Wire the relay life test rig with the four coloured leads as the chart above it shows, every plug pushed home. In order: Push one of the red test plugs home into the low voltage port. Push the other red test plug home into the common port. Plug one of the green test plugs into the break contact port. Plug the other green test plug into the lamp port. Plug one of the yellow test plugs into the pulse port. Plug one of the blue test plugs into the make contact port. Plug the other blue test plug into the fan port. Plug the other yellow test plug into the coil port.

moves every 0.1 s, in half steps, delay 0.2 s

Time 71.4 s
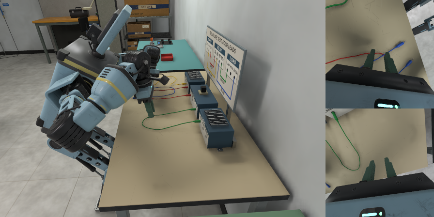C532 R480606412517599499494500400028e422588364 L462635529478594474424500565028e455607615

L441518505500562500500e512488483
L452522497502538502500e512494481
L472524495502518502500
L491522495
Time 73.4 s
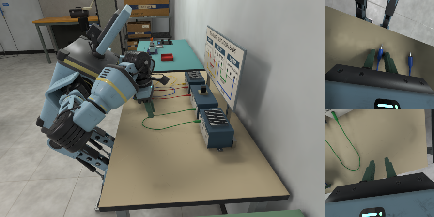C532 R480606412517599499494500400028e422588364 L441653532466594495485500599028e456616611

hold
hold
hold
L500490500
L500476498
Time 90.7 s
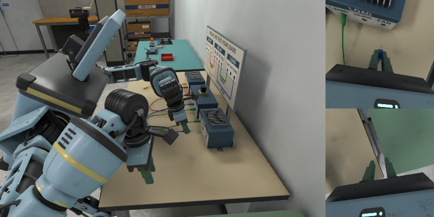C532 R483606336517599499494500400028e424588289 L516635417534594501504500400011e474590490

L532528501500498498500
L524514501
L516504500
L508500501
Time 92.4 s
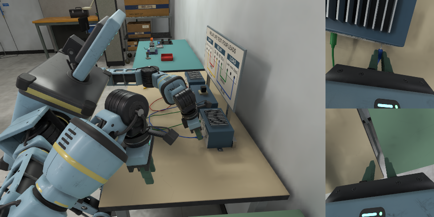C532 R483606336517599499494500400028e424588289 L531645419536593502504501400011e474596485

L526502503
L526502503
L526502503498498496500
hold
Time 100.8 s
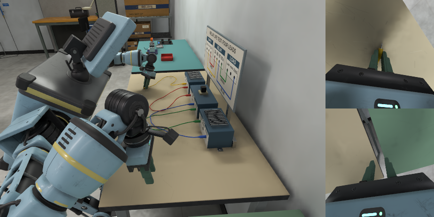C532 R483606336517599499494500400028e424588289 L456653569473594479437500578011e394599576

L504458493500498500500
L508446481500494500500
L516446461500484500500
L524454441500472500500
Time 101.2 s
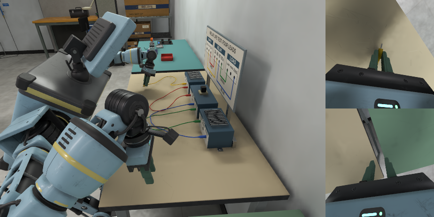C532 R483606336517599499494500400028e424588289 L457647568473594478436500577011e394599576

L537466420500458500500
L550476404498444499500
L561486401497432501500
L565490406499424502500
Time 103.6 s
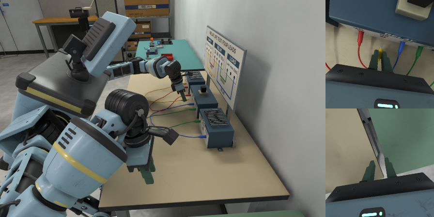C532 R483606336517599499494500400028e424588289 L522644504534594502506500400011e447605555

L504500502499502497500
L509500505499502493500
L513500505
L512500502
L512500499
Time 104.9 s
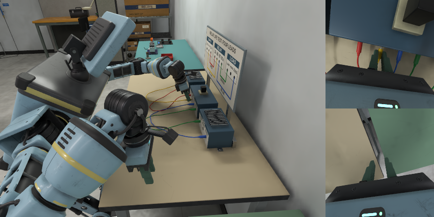C532 R482606336517599499494500400028e424588289 L529644505536593502505500400011e449606552

L517500502499500497500
L510500503499500497500
L502500501499500497500
L497500501
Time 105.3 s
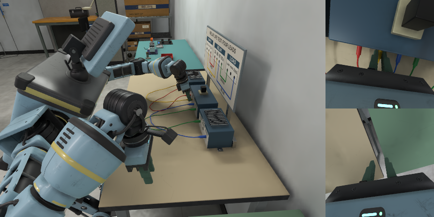C532 R482606336517599499494500400028e424588289 L530644505534594501504500400011e451606551

L496500500
L496500500500500500500
hold
hold
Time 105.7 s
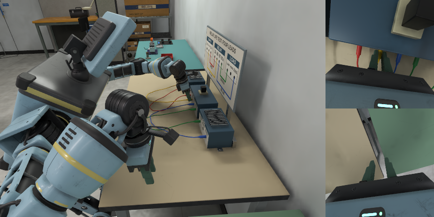C532 R483606336517599499494500400028e424588289 L530644505535594501504500400011e450606552

L496500500501500503517
hold
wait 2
L498494499
L492486498
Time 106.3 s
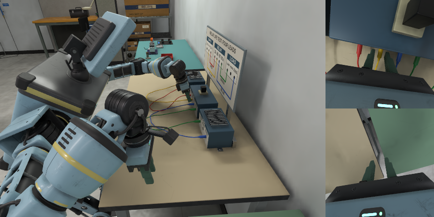C532 R483606336517599499494500400028e424588289 L529644505534594501504500400028e450606552

L480472499e493480510
L466458500499500502500
L445448498499500506500
L423444496500500513500
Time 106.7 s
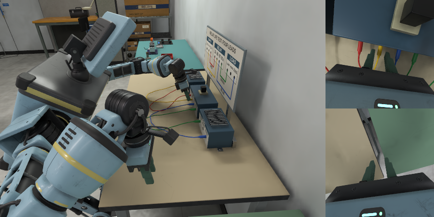C532 R483606336517599499494500400028e424588289 L527641505534594501504500400028e449604553

L412446495500500518500
L410450496500500518500
L419456496499500515500
L434462497498500512500e481480515
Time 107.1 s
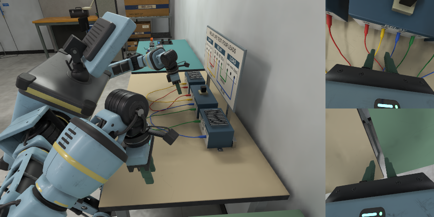C532 R483606336517599499494500400028e424588289 L512629505527596501504500400028e445599557

L454472498500500509500
L471482499
L485490499
hold
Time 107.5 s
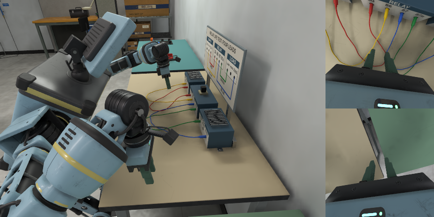C532 R483606336517599499494500400028e424588289 L497621504519598501504500400028e441595560

hold
L501500498
hold
hold
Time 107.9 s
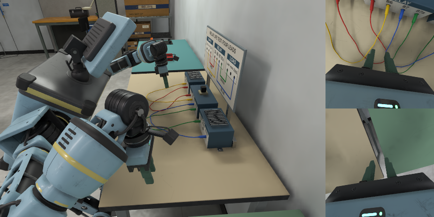C532 R483606336517599499494500400028e424588289 L495620504518598501504500400028e441595560

hold
hold
hold
hold
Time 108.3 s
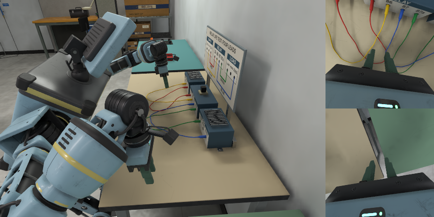C532 R483606336517599499494500400028e424588289 L495620504518598501504500400028e441594560

hold
hold
hold
hold
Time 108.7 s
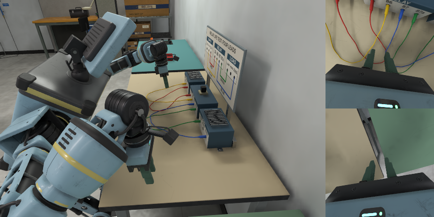C532 R483606336517599499494500400028e424588289 L495620504518598501504500400028e441594560

done
